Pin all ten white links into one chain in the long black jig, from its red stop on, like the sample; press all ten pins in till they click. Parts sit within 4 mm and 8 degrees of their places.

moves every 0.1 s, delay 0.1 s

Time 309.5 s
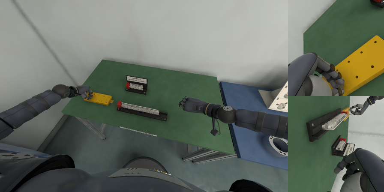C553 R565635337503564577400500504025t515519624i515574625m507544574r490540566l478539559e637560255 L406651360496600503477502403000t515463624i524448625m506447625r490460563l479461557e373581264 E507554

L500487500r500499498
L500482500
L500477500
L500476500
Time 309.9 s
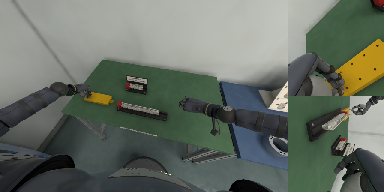C553 R565634337503564577400500504025t515519624i515574625m507544574r490540566l478539559e637560255 L406646361496600503477502403000t515464624i524449626m506447625r490459561l478460555e372578264 E507554

L500484500
L501494500500500499500
L500500500
hold
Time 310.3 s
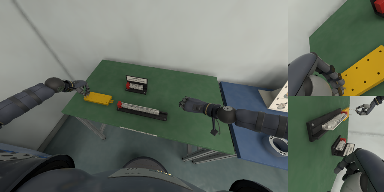C553 R565634337503564577400500504025t515519624i515574625m507544574r490540566l478539559e637560255 L406639361496600503477502403000t515464624i524449626m506447625r490459561l478460555e370575264 E507554

hold
hold
L506493498
L515487496
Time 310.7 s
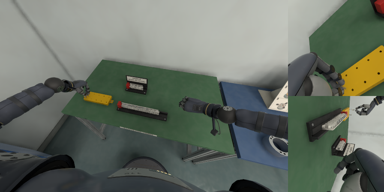C553 R565635337503564577400500504025t515519624i515574625m507544574r490540566l478539559e637560255 L406640360496600503477502403000t515464624i524449626m506447625r490459561l478460555e370575264 E507554

L530488493
L544492490
L552495488
L554496487
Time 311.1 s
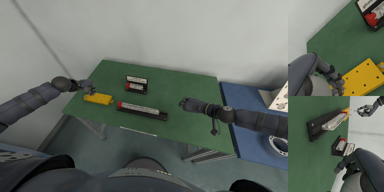C553 R565634337503564577400500504025t515519624i515574625m507544574r490540566l478539559e637560255 L420635357496600503477502403000t515464624i524449626m506447625r490459561l478460555e371577265 E507554

L555497487t501495499m500503499
L555498487499500500500t501494499i499504499r499499499l500500499
L554499487
L554499488
